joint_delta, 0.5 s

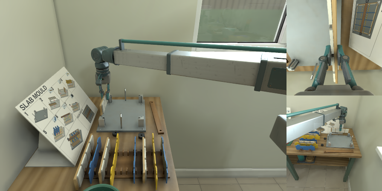R joints -59 87 271 241 0 -87 -122, 544 835 115, 0 0 -100, -3 100 0, 12. Torso joints 706. Base. Camera -334 623 567, 89 1 -45, 1 -100 1

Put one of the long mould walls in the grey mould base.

R501485501501500515499497 B500500500
